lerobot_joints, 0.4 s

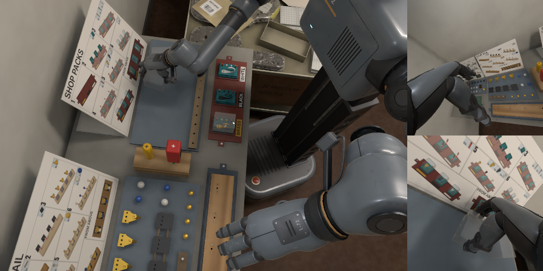R joints 4 33 -34 93 -9 -69 82, 529 -297 46, 2 -1 -100, 78 -63 2, 72, tips 16 4 124, 28 91 125, 6 92 124, -13 41 58. L joints 21 87 13 124 84 -91 39, 501 347 557, 0 0 -100, -100 0 0, 96, tips 17 13 122, 29 -106 123, 6 -107 125, -18 -107 121. Torso joints 813. Base. Camera 628 347 1097, -17 -32 -93, -94 34 6
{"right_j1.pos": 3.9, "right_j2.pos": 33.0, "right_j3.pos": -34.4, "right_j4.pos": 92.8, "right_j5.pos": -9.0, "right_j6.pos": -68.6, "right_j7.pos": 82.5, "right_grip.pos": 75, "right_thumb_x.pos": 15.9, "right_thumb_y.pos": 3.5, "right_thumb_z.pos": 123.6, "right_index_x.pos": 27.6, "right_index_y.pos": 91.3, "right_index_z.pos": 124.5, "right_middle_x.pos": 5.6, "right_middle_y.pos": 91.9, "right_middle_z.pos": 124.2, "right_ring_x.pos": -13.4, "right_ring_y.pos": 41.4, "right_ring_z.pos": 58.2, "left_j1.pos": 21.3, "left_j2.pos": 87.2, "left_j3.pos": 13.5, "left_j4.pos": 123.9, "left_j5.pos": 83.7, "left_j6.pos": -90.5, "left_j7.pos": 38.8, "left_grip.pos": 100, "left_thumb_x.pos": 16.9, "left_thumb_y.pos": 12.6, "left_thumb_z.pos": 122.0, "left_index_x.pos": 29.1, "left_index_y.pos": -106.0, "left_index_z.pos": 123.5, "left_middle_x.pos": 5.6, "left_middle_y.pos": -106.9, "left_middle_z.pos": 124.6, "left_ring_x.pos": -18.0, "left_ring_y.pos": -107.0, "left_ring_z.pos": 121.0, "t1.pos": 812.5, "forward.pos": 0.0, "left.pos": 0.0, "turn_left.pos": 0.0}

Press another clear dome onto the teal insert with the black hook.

{"right_j1.pos": -4.7, "right_j2.pos": 35.2, "right_j3.pos": -36.8, "right_j4.pos": 107.1, "right_j5.pos": -13.6, "right_j6.pos": -73.7, "right_j7.pos": 83.0, "right_grip.pos": 59, "right_thumb_x.pos": 20.9, "right_thumb_y.pos": 43.5, "right_thumb_z.pos": 117.6, "right_index_x.pos": 25.7, "right_index_y.pos": 70.7, "right_index_z.pos": 123.5, "right_middle_x.pos": 5.6, "right_middle_y.pos": 71.3, "right_middle_z.pos": 121.2, "right_ring_x.pos": -13.4, "right_ring_y.pos": 42.4, "right_ring_z.pos": 56.2, "left_j1.pos": 21.1, "left_j2.pos": 87.1, "left_j3.pos": 13.6, "left_j4.pos": 124.0, "left_j5.pos": 83.6, "left_j6.pos": -90.5, "left_j7.pos": 38.8, "left_grip.pos": 100, "left_thumb_x.pos": 16.8, "left_thumb_y.pos": 12.6, "left_thumb_z.pos": 122.0, "left_index_x.pos": 29.1, "left_index_y.pos": -106.0, "left_index_z.pos": 123.5, "left_middle_x.pos": 5.6, "left_middle_y.pos": -106.9, "left_middle_z.pos": 124.6, "left_ring_x.pos": -18.0, "left_ring_y.pos": -107.0, "left_ring_z.pos": 121.0, "t1.pos": 813.0, "forward.pos": 0.0, "left.pos": -0.2, "turn_left.pos": 0.0}
